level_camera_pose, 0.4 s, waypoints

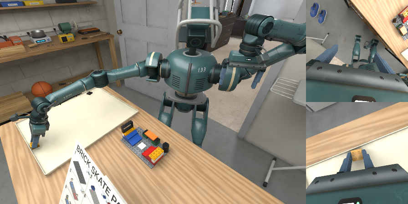R -581 598 470, -38 87 -31, -63 -1 77, 31. L 334 305 528, 0 100 0, -97 0 25, 110. Base. Camera 626, 0 60 80, 100 0 0
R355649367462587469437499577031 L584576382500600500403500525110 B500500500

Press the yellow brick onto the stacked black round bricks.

R355647367462587469436500577000
